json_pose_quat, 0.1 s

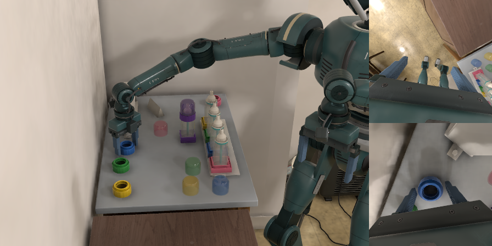R 494 -586 19, 0 -1 -100, -100 -4 0, 72. L 486 144 291, 0 0 -100, 0 -100 0, 110. Base. Camera 1387 555 962, -62 -60 -51, -69 72 0
{"right": {"position": [0.494, -0.586, 0.019], "rotation": [0.000, 0.723, -0.691, 0.004], "gripper": 0.072}, "left": {"position": [0.486, 0.144, 0.291], "rotation": [0.000, -1.000, 0.000, 0.000], "gripper": 0.110}, "base": [0.000, 0.000, 0.000]}

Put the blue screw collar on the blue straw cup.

{"right": {"position": [0.493, -0.586, 0.019], "gripper": 0.053}}
